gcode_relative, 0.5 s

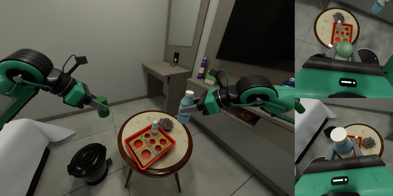R 483 -163 928, 45 65 -61, 82 -57 0, 51. L 456 173 959, 36 -51 -78, -82 -57 0, 43. Base. Head 0 32. Camera 143 0 1183, 85 0 -53, 0 -100 0

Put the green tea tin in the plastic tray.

T1 G91 G1 X40.3 Y14.9 Z-105.0 A0.0 B0.2 C1.4 S41.1
T2 G91 G1 X0.0 Y0.0 Z0.0 A0.0 B0.0 C0.0 S33.0
